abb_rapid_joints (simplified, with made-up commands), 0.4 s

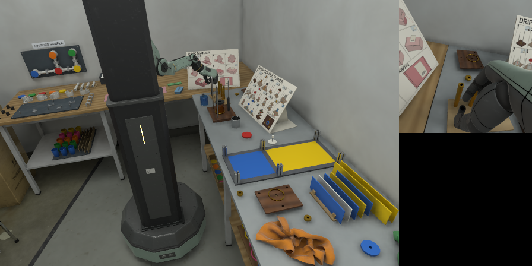R joints 42 21 64 -31 -54 83, 527 -497 116, 36 -10 -93, -29 -96 -1, 17, tips 19 31 149, 20 81 150, 8 52 89, -13 48 79. Torso joints 798. Base. Camera -1309 -132 885, 83 -11 -54, -17 -98 -7
MoveAbsJ [42.4,21.2,64.0,-30.5,-54.1,83.4], v10, fine, tool0;
g_MoveTo 16.6;
Set_thumb [19.0,30.9,148.7];
Set_index [20.0,80.9,150.5];
Set_middle [8.2,52.4,89.4];
Set_ring [-13.3,48.5,79.3];
Set_torso [797.7];
Set_base [0.0,0.0,0.0];

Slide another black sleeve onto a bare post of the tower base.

MoveAbsJ [42.5,21.8,60.0,-31.9,-51.0,85.6], v50, fine, tool0;
g_MoveTo 7.1;
Set_thumb [20.0,36.9,148.7];
Set_index [21.0,73.9,150.5];
Set_middle [7.4,52.5,89.7];
Set_ring [-13.4,49.0,79.5];
Set_base [-0.1,0.0,0.0];
